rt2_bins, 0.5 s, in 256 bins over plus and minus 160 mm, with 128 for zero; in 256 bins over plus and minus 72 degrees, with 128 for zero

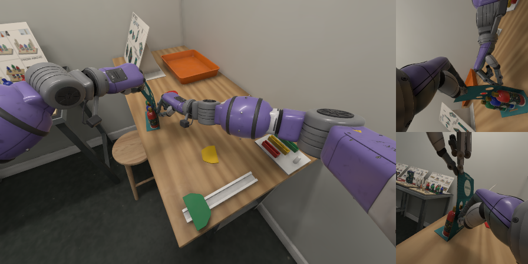R 647 42 878, 30 58 -75, 74 35 57, 0, tips 14 42 123, 18 54 125, 6 44 68, -10 41 60. L 638 83 999, 72 -9 -69, -21 92 -34, 0, tips 15 -37 124, 17 -49 125, 6 -44 64, -10 -42 57. Base. Head -11 48. Camera 177 -16 1265, 66 -13 -74, -20 -98 0

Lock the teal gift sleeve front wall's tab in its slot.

0 128 128 128 128 128 128 254 128 128 128 128 128 128 128 128 128 128 128 128 125 155 112 100 123 150 255 128 128 128 128 128 128 128 127 127 128 128 128 128 128 128 128 128
